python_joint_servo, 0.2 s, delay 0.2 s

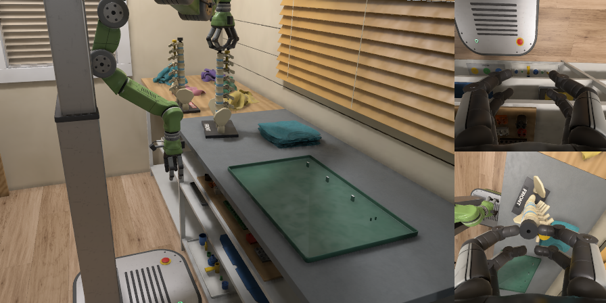R joints -53 63 -3 50 124 143 159, 452 289 1098, 0 -1 -100, 95 31 0, 24, tips 19 -22 131, 18 18 131, -18 14 129, -18 -14 129. L joints -4 -18 -12 86 162 65 76, 207 190 634, 0 0 -100, 0 100 0, 59, tips 18 38 146, 18 -38 147, -18 -38 147, -18 38 147. Torso joints 824. Base. Camera -92 -1198 1320, 33 86 -39, 94 -35 2
right.servo_j([-0.920, 1.092, -0.052, 0.881, 2.161, 2.488, 2.767])
right.gripper.move(0.024)
right.move_thumb(0.019, -0.022, 0.131)
right.move_index(0.018, 0.018, 0.131)
right.move_middle(-0.018, 0.014, 0.129)
right.move_ring(-0.018, -0.014, 0.129)
left.servo_j([-0.070, -0.316, -0.207, 1.496, 2.829, 1.143, 1.329])
left.gripper.move(0.059)
left.move_thumb(0.018, 0.038, 0.146)
left.move_index(0.018, -0.038, 0.147)
left.move_middle(-0.018, -0.038, 0.147)
left.move_ring(-0.018, 0.038, 0.147)
torso.move(0.824)
base.move(0.000, 0.000, 0.000)

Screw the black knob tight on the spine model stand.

right.servo_j([-0.917, 1.114, -0.045, 0.827, 2.199, 2.435, 2.464])
right.gripper.move(0.036)
right.move_thumb(0.019, -0.027, 0.130)
right.move_index(0.018, 0.025, 0.131)
right.move_middle(-0.018, 0.024, 0.130)
right.move_ring(-0.018, -0.024, 0.130)
left.gripper.move(0.060)
